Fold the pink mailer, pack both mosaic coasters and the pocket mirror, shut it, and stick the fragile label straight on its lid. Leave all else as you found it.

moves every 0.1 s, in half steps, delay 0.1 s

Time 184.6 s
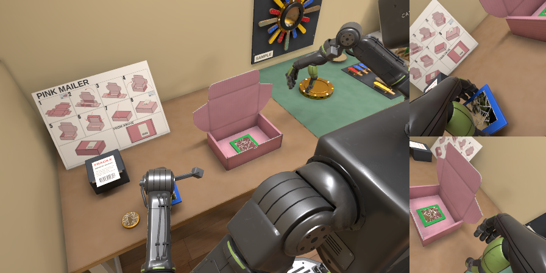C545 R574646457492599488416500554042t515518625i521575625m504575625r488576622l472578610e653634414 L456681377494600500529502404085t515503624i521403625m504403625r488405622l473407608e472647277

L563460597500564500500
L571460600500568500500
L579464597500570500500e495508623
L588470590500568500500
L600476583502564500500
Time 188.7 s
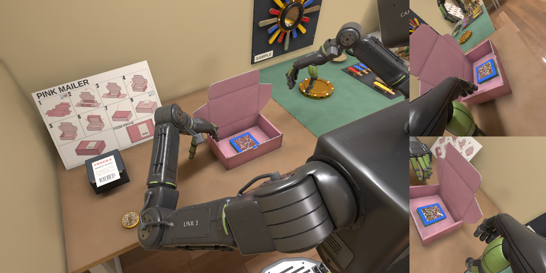C545 R574646457492599488416500554042t515518625i521575625m504575625r488576622l472578610e653634413 L483669409496600504429501430096t515510623i521396625m504395625r487395621l472398604e465643321

L404510412498486500500
L404512412500486500500
L406514412500486500500e490476415
L406514410500484500500
L406514410498484500500
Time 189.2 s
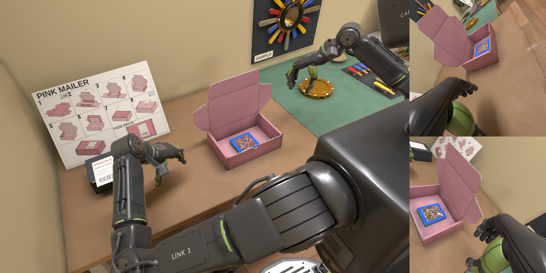C545 R574646457492599488416500554042t515518625i521575625m504575625r488576622l472578610e653634413 L457673386496600504439501420096t515510623i521396625m504395625r487395621l472398604e459637296

L408512414498486502500
L410510416500488502500
L423508429500488500500
L443506447498490500500
L469504469
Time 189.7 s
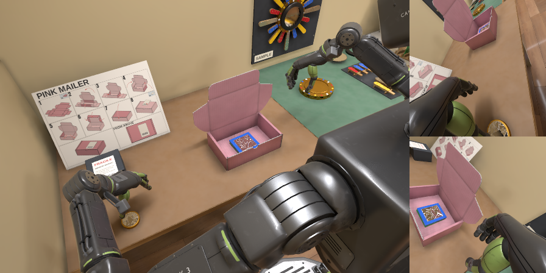C545 R574646457492599488416500554042t515518625i521575625m504575625r488576622l472578610e653634413 L432676364496600504450501413096t515510623i521396625m504395625r487395621l472398604e459629280

L489500485
hold
hold
hold
hold
L502520496502498500500t500495501i500505501m500505500r500506500l500502501
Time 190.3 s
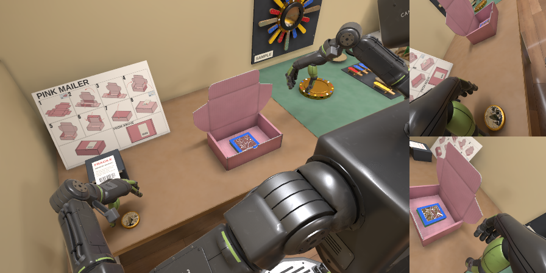C545 R574646457492599488416500554042t515518625i521575625m504575625r488576622l472578610e653634414 L428677360496600503452500412096t515510623i521396625m504395625r487395621l472398604e459629278

L499546492
L499560490502500500500t500497501i500502500m501500500l500502501
L499560494502500500500t500492501i500501500m500501500
L502550496t501500500i500499500
L502532498t500494501i500503501m500503500
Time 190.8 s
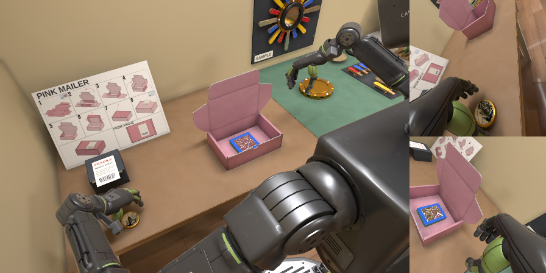C545 R574646457492599488416500554042t515518625i521575625m504575625r488576622l472578610e653634414 L427689358496600504453502412091t515505625i521400626m504398625r487400621l473402606e462634279

L502514500t500489501i499507501m500505500
Lt500502499i500500499m500501500
Lt500503499i500498499
Lt500505499m500498500
Lt500496500i500505500m500506500r500507500l500506502
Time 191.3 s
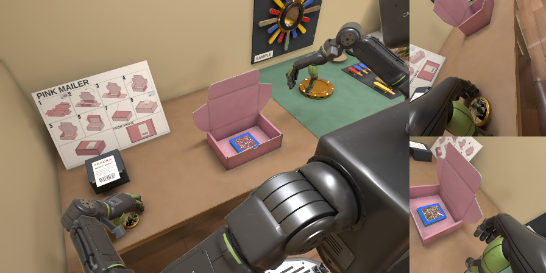C545 R574646457492599488416500554042t515518625i521575625m504575625r488576622l472578610e653634414 L427693358496600504453501412086t515503625i521402626m504402625r487400621l473402606e462636280

L502500498500500500500t500488500i500512500m500512500r500513500l500511504
L502500498498500502500i500512500r500513500l500512503
Lt500488500i500511500m500512500r500513500l499512501
L502502498498500500500t500488500i500512500m500512500r500513500l499506499
L502502496t500488500i500512500m500512500r500512500
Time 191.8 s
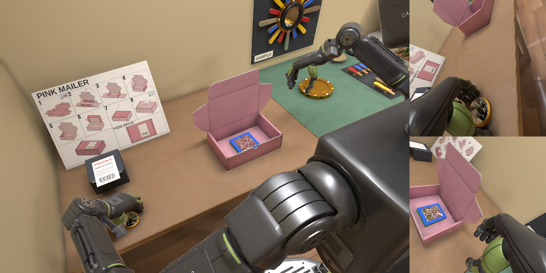C545 R574646457492599488416500554042t515518625i521575625m504575625r488576622l472578610e653634414 L427693359495600503453501412068t515495624i521411625m504414625r487415621l473418611e462636280

Lt500488500i500512500m500511500r500505500l499505499
Lt500501500i500512500m499500500r500505500l500503500
Lt501494500i500501500m500502499r500500501l500501500
Lt501485498i500502499m500504498
Lt502478497i500504499m501506498r500498500
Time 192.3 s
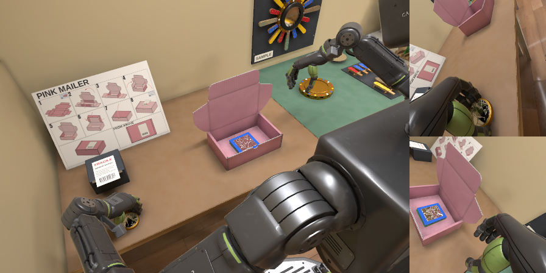C545 R574646457492599488416500554042t515518625i521575625m504575625r488576622l472578610e653634414 L427693359495600503453501412052t515489625i521422626m504422626r487427621l473424610e462636281

Lt501480497i500506499
L504502498t501480497i500510499m501511498r500503500l500503500
Li500511499m500512498
hold
hold
L504498496
